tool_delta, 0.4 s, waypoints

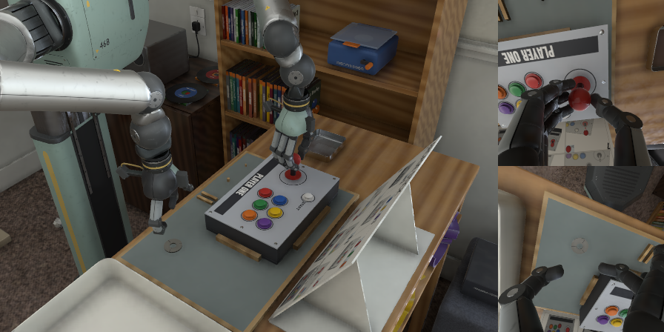R -194 719 781, 1 100 2, 18 -3 98, 48, tips 0 -34 129, 23 102 129, 0 32 131, -23 98 133. L 96 694 961, 0 100 0, 74 0 67, 29, tips 0 22 145, 23 -17 146, 0 -25 147, -23 -17 145. Base. Camera 819, -1 60 80, 100 2 0

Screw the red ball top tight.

R500500500500500500501t500500500i500500500m500500500r500505495 L498498499500500602485t500493498i500499500m500508498r500500500 B500500500
